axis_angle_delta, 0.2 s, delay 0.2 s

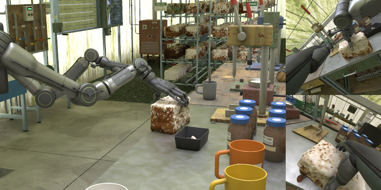R 894 -188 112, 23 6 -97, 69 -71 12, 114, tips 18 -35 133, 25 144 135, 5 144 136, -15 145 131, -34 140 109. L 766 48 181, 35 -14 -93, -78 50 -37, 35, tips 66 -124 89, 32 -170 116, 5 -182 121, -21 -172 116, -47 -146 101. Camera -65 -1944 631, 41 88 -23, 91 -42 -2

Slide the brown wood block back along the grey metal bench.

right position: 0.0 0.0 0.0; thumb: 0.0 1.1 0.7; index: 0.0 -0.7 0.5; middle: 0.0 -1.8 1.1; ring: 0.0 -1.8 1.2; little: 0.1 -1.5 1.2
left position: 0.0 0.0 0.0; gripper: 3.5; thumb: 0.1 0.0 0.0; index: 0.0 0.0 0.0; middle: 0.0 0.0 0.0; ring: 0.0 0.0 0.0; little: 0.0 0.0 0.0
